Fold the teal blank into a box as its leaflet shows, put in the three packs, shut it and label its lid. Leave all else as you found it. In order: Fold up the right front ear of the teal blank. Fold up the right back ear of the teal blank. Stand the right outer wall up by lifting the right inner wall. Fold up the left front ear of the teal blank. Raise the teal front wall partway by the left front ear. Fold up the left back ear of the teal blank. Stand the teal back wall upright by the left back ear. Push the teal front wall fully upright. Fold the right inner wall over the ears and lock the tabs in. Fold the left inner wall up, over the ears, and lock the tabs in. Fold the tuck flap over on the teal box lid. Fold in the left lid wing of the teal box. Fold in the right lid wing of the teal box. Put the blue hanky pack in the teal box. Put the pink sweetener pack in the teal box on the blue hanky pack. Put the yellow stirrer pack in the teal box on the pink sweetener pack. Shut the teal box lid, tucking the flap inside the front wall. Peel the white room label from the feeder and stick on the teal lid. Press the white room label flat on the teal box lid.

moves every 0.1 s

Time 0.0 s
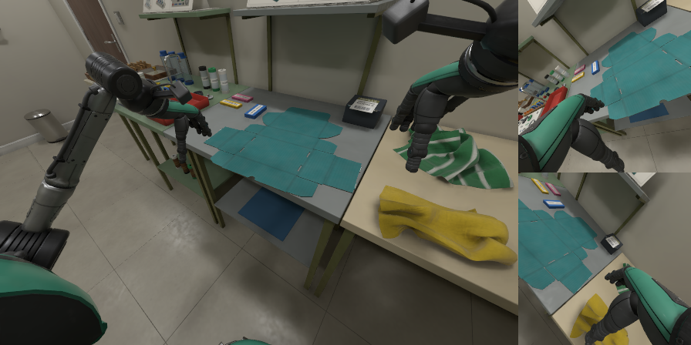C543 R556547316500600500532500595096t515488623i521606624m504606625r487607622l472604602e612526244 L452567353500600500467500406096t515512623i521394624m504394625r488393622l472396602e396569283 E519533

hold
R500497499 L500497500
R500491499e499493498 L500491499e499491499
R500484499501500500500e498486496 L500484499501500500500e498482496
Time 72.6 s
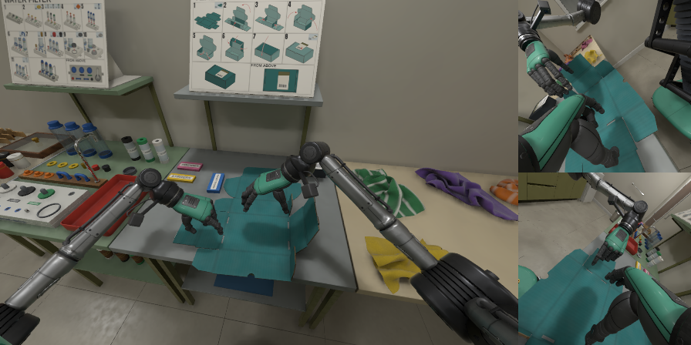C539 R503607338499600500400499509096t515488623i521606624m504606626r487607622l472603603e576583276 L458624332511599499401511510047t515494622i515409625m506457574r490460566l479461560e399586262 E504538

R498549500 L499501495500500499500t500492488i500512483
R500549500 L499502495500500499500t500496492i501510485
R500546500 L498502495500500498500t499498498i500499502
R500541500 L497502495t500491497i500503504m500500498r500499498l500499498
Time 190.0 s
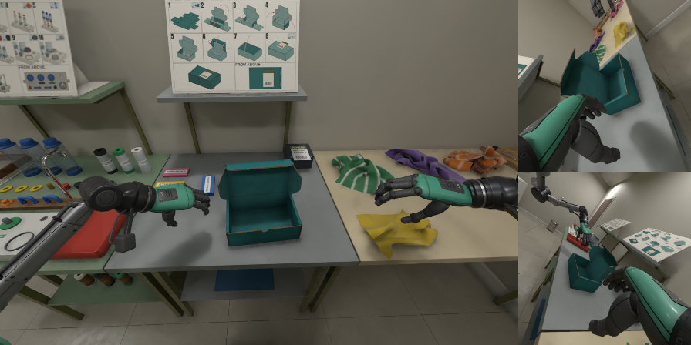C539 R582593326456588518418452532070t515504624i521589625m504589625r487590622l473592608e625545232 L450605332498596526411510456071t515496625i521410626m504410625r487409622l472408608e388583241 E504538

B488551444
B488550445
B489548447
B490545451
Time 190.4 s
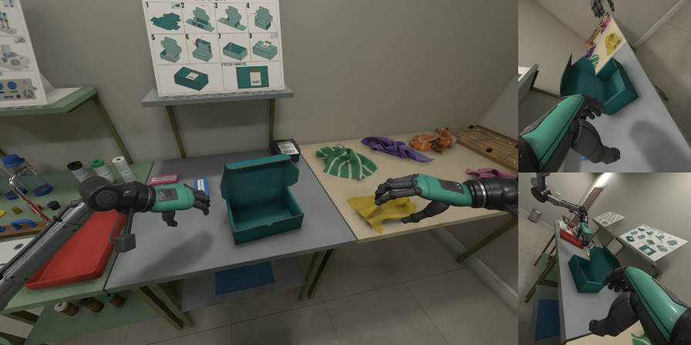C539 R582593326456588518418453532070t515504624i521589625m504589625r487590622l473592608e626545232 L450605332498596526411511456071t515496625i521410626m504410625r487409622l472408608e389583241 E504538

B491541456
B492535461
B493528468
B494521476
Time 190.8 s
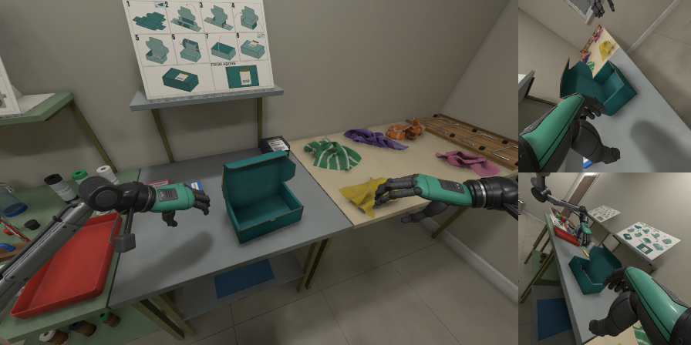C539 R582593326456588518418453532070t515504624i521589625m504589625r487590622l473592608e626545232 L450605332498596526411511456071t515496625i521410626m504410625r487409622l472408608e390583241 E504538

B496514485
hold
hold
hold
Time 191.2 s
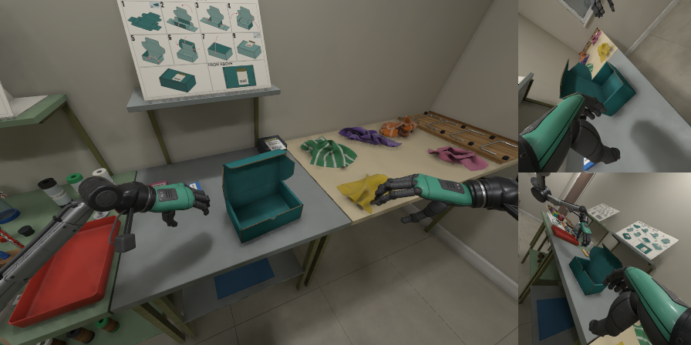C539 R582593326456588518418453532070t515504624i521589625m504589625r487590622l473592608e626545232 L450605332498596526411511456071t515496625i521410626m504410625r487409622l472408608e389583241 E504538

hold
hold
hold
hold
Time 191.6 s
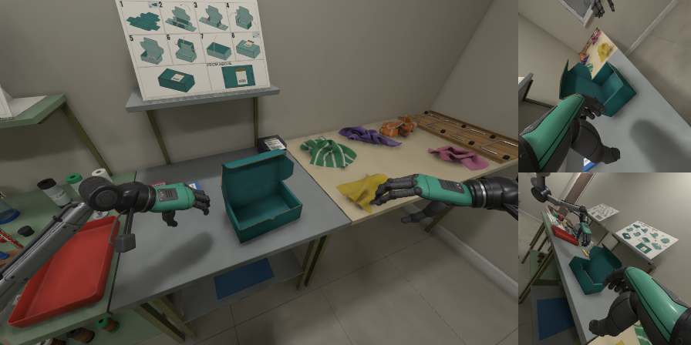C539 R582593326456588518418453532070t515504624i521589625m504589625r487590622l473592608e626545232 L450605332498596526411510456071t515496625i521410626m504410625r487409622l472408608e389583241 E504538

hold
hold
L492506519500501499500
L482512537500501497500
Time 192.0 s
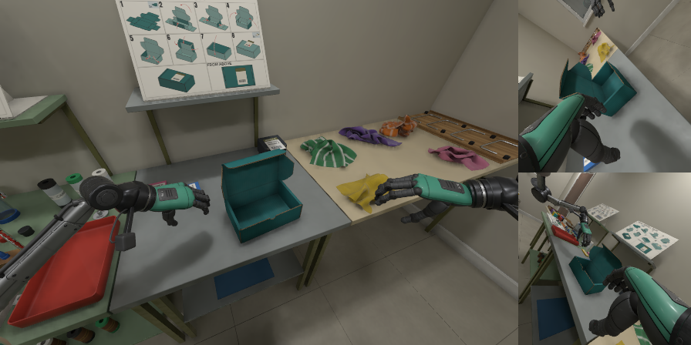C539 R582593326456588518418452532070t515504624i521589625m504589625r487590622l473592608e625545232 L448606335499596526411511456071t515496625i521410626m504410625r487409622l472408608e389583243 E504538

L478515546500501497500
L479515546501501497500
L481515546501501497500
L482515546501501497500
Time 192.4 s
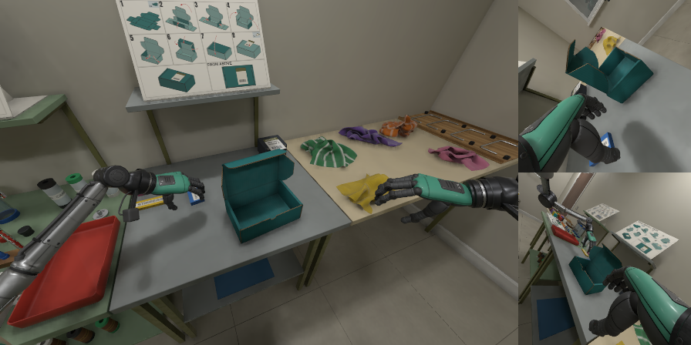C539 R582593326456588518418453532070t515504624i521589625m504589625r487590622l473592608e626545232 L440613354504596526411515457071t515496625i521410626m504410625r487409622l472408608e394584255 E504538

L485515547501501497500
L488516548501501497500
L491517549501501497500
L494515546502501497500
